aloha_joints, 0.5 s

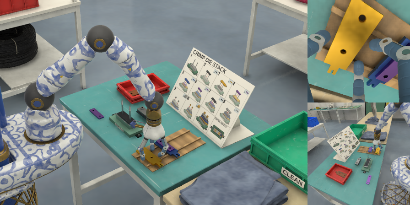R joints 35 39 -1 111 1 30 -38, 414 -251 31, 0 0 -100, 100 4 0, 56, tips 0 -55 146, 23 14 147, -23 13 147. Torso joints 548. Base. Camera -522 -1468 1279, 51 66 -55, 80 -60 1
[0.606, 0.687, -0.012, 1.936, 0.013, 0.519, -0.665, 0.40, 0.000, -0.055, 0.146, 0.023, 0.014, 0.147, -0.023, 0.013, 0.147, 0.548, 0.000, 0.000, 0.000]

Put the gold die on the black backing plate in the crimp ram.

[0.606, 0.710, -0.011, 1.938, 0.014, 0.491, -0.665, 0.40, 0.000, -0.055, 0.147, 0.024, 0.014, 0.147, -0.023, 0.013, 0.147, 0.548, 0.000, 0.000, 0.000]
